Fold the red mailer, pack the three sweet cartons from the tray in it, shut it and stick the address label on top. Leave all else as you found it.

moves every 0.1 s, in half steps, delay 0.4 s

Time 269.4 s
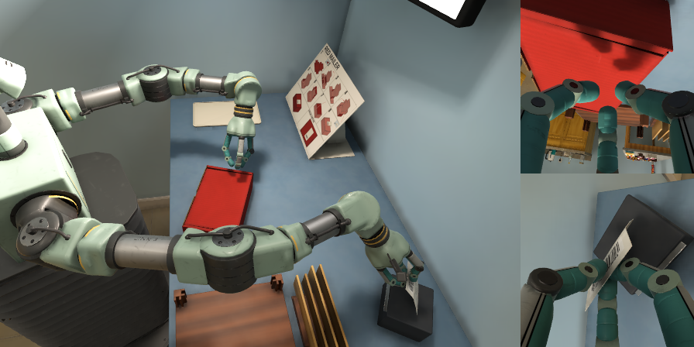C547 R601669335566571474434571526000t500491646i506503646m494503645e497625320 L496684432491584447580538547017t500517647i514492647m485492647e431638469

hold
hold
hold
R493494500
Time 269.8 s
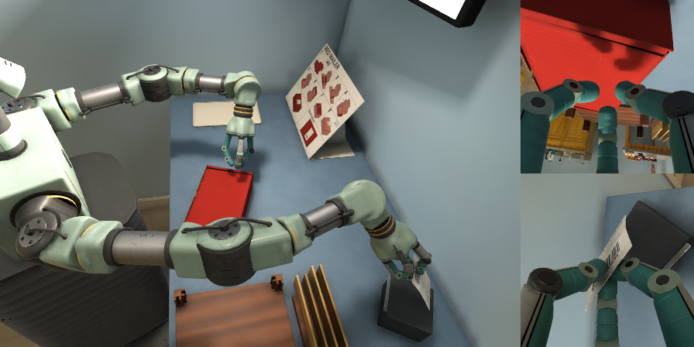C547 R601665335566571474434571526000t500492646i506503646m494503645e497623321 L496684432491584447580538547017t500517647i514492647m485492647e431638469

R493494500
hold
hold
R461496521
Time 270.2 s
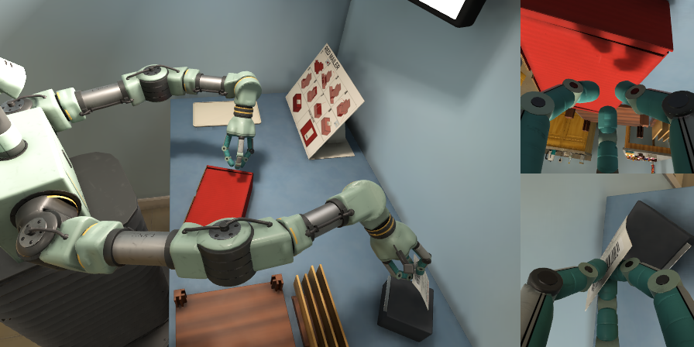C547 R601665335566571474434571526000t500492646i506503646m494503645e497623321 L496684432491584447580538547017t500517647i514492647m485492647e431638469

R424498541500498500500
R394498560500494500500
R382498565500494500500
R382500567500494500500
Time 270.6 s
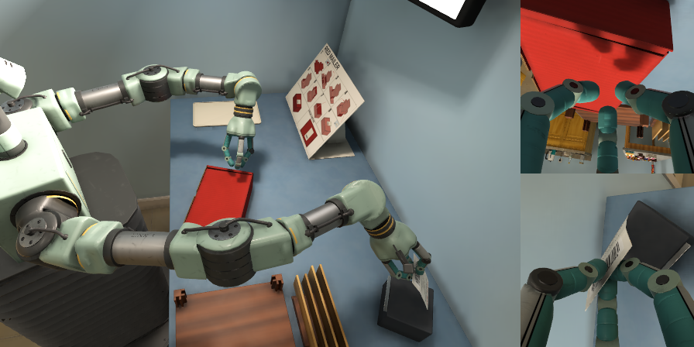C547 R600665335566571474434571526000t500491646i506503646m494503645e497622320 L496684432491584447580538547017t500517647i514492647m485492647e431638469

R381502570501494502500
R381502570501494502500
R381502570501494502500
R382500567500494500500
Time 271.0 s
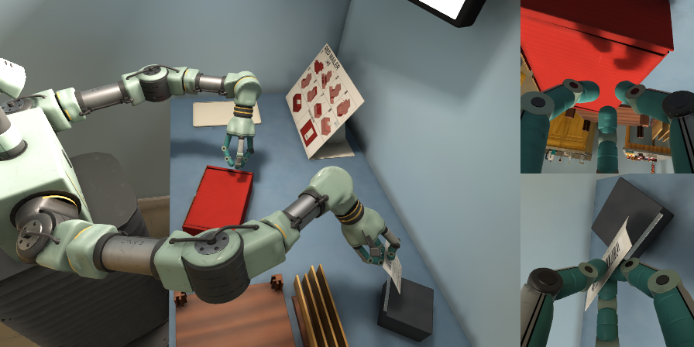C547 R582665346567570476434571524000t500492646i506503646m494503645e493616310 L496684432491584447580538547017t500517647i514492647m485492647e431638469

R383500569500494500500
R383500569
R383500569499494503500
R383502569499494503500
